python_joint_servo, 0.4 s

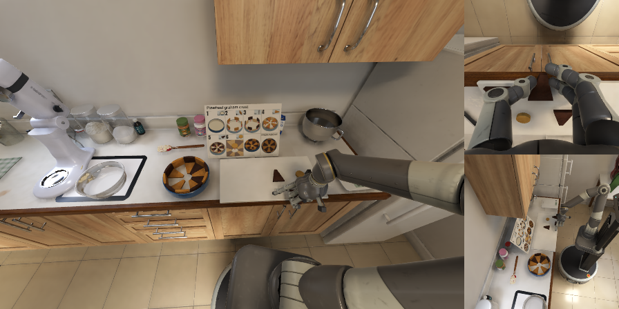R joints 95 29 92 140 -55 51 -88, 401 -72 39, 8 1 -100, -18 98 0, 22, tips 0 -22 175, 30 14 175, 0 23 178, -30 110 169. Torso joints 739. Base. Head 11 47. Camera 19 171 694, 67 13 -73, 18 -98 0
arm.servo_j([1.665, 0.498, 1.600, 2.439, -0.957, 0.896, -1.530])
arm.gripper.move(0.022)
arm.move_thumb(0.000, -0.022, 0.175)
arm.move_index(0.030, 0.014, 0.175)
arm.move_middle(0.000, 0.023, 0.178)
arm.move_ring(-0.030, 0.110, 0.169)
torso.move(0.739)
base.move(0.000, 0.000, 0.000)
head.move(0.186, 0.822)

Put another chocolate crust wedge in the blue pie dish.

arm.servo_j([1.777, 0.507, 1.743, 2.408, -0.930, 1.000, -1.601])
arm.gripper.move(0.007)
arm.move_thumb(0.000, -0.013, 0.172)
arm.move_index(0.030, 0.013, 0.175)
arm.move_middle(0.000, 0.010, 0.174)
arm.move_ring(-0.030, 0.100, 0.175)
base.move(0.000, 0.000, 0.001)
head.move(0.184, 0.821)
